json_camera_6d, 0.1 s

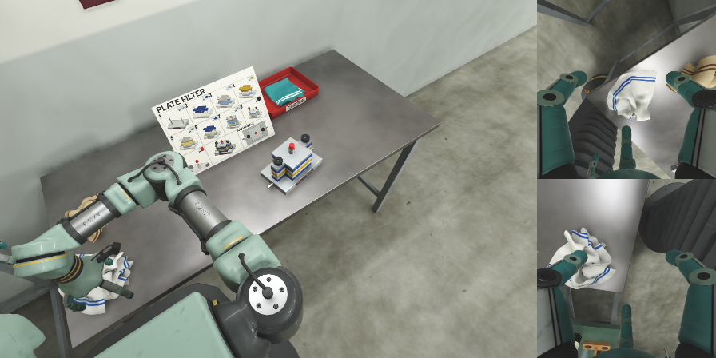R -423 283 725, 5 57 82, 23 79 -56, 119, tips 0 -68 147, 59 34 147, -58 34 146. L -712 234 740, 5 58 82, -49 -70 52, 120, tips 0 68 146, 59 -34 147, -59 -34 146. Base. Camera 913, -5 -57 -82
{"right": {"position": [-0.423, 0.283, 0.725], "rotation": [0.971, -0.218, 0.095, 0.232, 0.793, -0.563], "gripper": 0.119, "thumb": [0.000, -0.068, 0.147], "index": [0.059, 0.034, 0.147], "middle": [-0.058, 0.034, 0.146]}, "left": {"position": [-0.712, 0.234, 0.740], "rotation": [-0.869, 0.428, -0.247, -0.492, -0.696, 0.523], "gripper": 0.120, "thumb": [0.000, 0.068, 0.146], "index": [0.059, -0.034, 0.147], "middle": [-0.059, -0.034, 0.146]}, "base": [0.000, 0.000, 0.000]}

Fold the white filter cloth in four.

{"right": {"position": [-0.424, 0.286, 0.721], "rotation": [0.971, -0.219, 0.095, 0.234, 0.794, -0.562], "gripper": 0.120, "thumb": [0.000, -0.068, 0.147], "index": [0.059, 0.034, 0.147], "middle": [-0.058, 0.034, 0.146]}, "left": {"position": [-0.713, 0.237, 0.736], "rotation": [-0.868, 0.430, -0.248, -0.494, -0.697, 0.520], "gripper": 0.120, "thumb": [0.000, 0.068, 0.146], "index": [0.059, -0.034, 0.147], "middle": [-0.059, -0.034, 0.146]}, "base": [0.001, -0.001, -0.001]}
